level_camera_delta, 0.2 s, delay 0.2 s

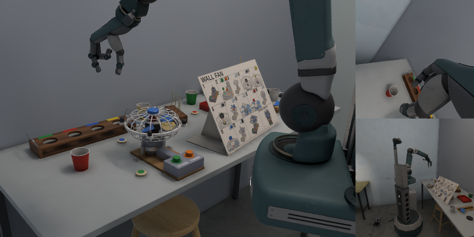R -182 227 922, 1 100 6, -94 -1 33, 28, tips 15 16 124, 16 74 125, 6 43 74. Base. Camera 580, 1 37 93, 100 -2 0

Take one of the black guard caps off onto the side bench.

R562539515503504497498t500503500i500501500m500500501 B500500500
